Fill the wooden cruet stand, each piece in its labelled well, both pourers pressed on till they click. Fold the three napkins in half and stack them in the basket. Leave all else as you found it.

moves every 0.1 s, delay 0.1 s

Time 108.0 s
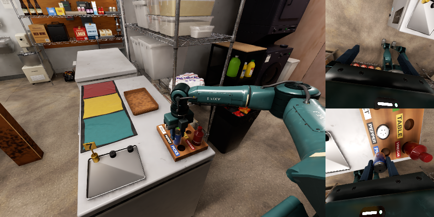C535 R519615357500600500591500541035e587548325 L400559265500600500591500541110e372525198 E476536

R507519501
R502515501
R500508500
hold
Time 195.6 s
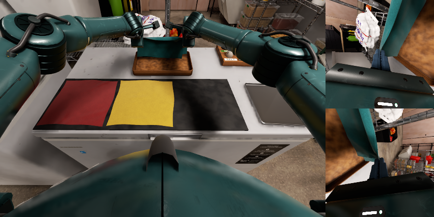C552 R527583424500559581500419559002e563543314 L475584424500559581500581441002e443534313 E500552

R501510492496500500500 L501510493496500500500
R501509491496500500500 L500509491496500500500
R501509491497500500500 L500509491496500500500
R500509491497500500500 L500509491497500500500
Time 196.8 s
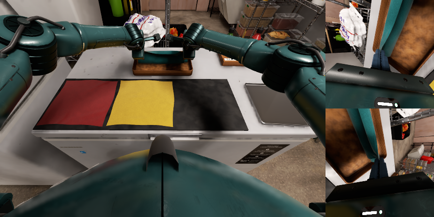C552 R528595413500571571500429571002e571545313 L476596413500570571499571430002e437534313 E500552

R500509491496500500500 L500510491495500500500
R500510490495500500500 L500509491495500500500
R501510490495500500500 L500510490495500500500
R501509491495500500500 L500510490495500500500
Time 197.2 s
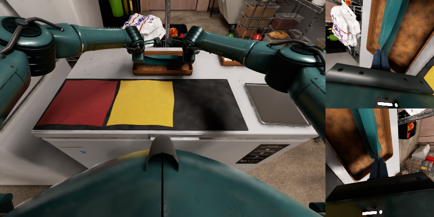C552 R528599409500575566500434575002e572546312 L475600409500575567499567425002e436534313 E500552

R500509491495500500500 L500510490495500500500
R500509490495500500500 L500510491495500500500
R500510490495500500500 L500510491495500500500
R500510491494500500500 L500510490494500500500
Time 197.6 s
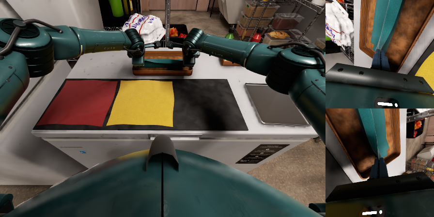C552 R528603405500579561500439579002e573547312 L476604405500579561499561421002e435535313 E500552

R500509491495500500500 L500510490494500500500
R500508491495500500500 L500509491495500500500
R501508492496500500500 L500507493496499500500
R500506495497500500500 L500505495497499500500
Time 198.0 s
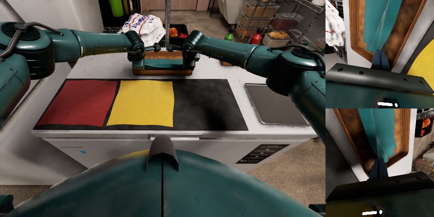C552 R528606401500584555500445584002e573548312 L476608401500583555499555417002e435536313 E500552

R500504496498500500500 L500504496498500500500
R500502498
hold
hold
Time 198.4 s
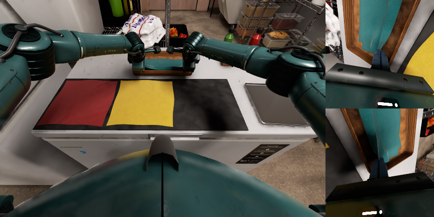C552 R528608400500585553500447585002e573548312 L476609400500585553500553415002e435537313 E500552

hold
R500500500500500500513 L500500500500500500513
hold
hold
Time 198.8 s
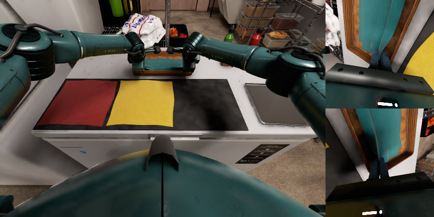C552 R528608400500585553500447585014e573548312 L476610400500585553500553415015e435537313 E500552

hold
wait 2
R500498498 L500498499
R500495497 L501495497
R501492495 L500492495
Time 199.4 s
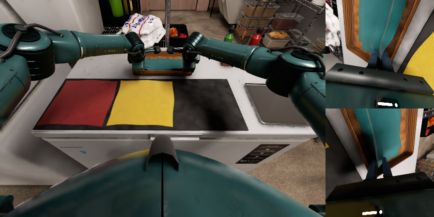C552 R528607399500585553500447585015e574548312 L476609399500585553500553415015e434536313 E500552

R501490494 L500490494e496488500
R500490494 L500489494
R500490494 L501489494
R500490494 L500490494
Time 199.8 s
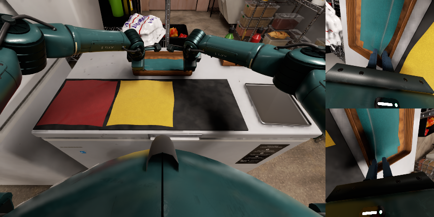C552 R528604397500585553500447585015e578545311 L476605397500585553500553415015e432531312 E500552

R500489495 L501489495
R500489496499501500500 L501489496
R501488497 L500489496
R500488497500500500500 L500488497
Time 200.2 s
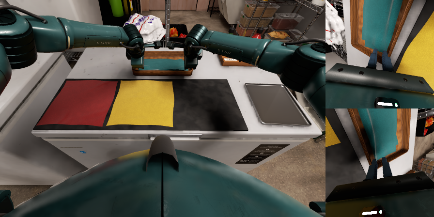C552 R528599395500585553501447585015e579543311 L476600395500585553500553415015e430528312 E500552

R500489497 L500489497
R499490498 L500489498
R500491499 L500491498
R500493499 L501493498
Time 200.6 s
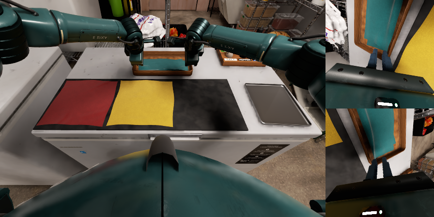C552 R528594394500585553500447585015e581541311 L476596394500585553500553415015e428525311 E500552

R500495499 L500495499
hold
hold
hold
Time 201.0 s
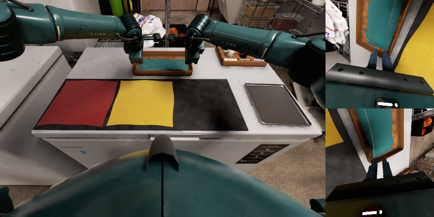C552 R528593393500585553500447585015e581540311 L476594394500585553500553415015e428524311 E500552

R501500500
R500500501500500500485 L500500501500500500485
R500502503 L501502503
R499504505501500500500 L502504505501500500500
R499507508 L502506508502500500500
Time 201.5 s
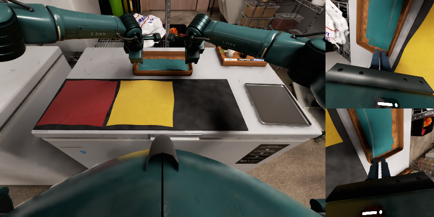C552 R528593394500585553500447585000e580541311 L476594394500585553500553415000e429525311 E500552

R499508511502500500500 L502508511502500500500
R499508512502500500500 L502509512502500500500
R499508512502500500500 L503508512502500500500
R499508511502500500500 L503508512502500500500
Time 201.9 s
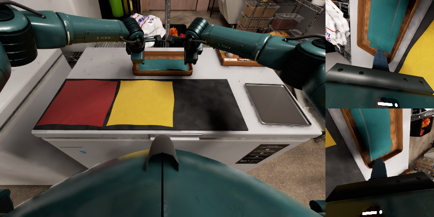C552 R528596399500584555500445584000e576543312 L477598399500583555500555417000e433529312 E500552

R499508512503500500500 L502508512502500500500
R499508512 L503508512502500500500
R499508512502500500500 L503508512502500500500
R499508512502500500500 L503509512502500500500
